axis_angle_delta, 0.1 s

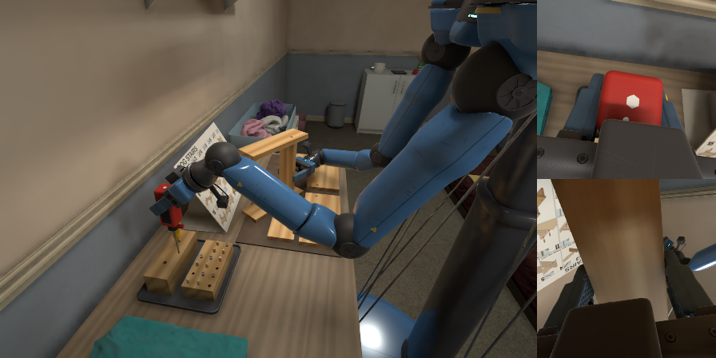R 508 -229 115, 44 90 -2, -90 44 0, 72. L 691 276 274, 77 9 -64, 11 -99 -1, 46. Base. Camera 254 707 681, 29 -80 -52, -94 -34 0

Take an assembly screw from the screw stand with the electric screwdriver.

right position: 0.0 0.0 0.0; rotation: 0.87 -0.44 0.23 0.3; gripper: 6.2
left position: -2.7 -3.0 -0.9; rotation: -0.13 0.16 -0.98 3.6; gripper: 3.6
base: 0.0 0.0 0.0
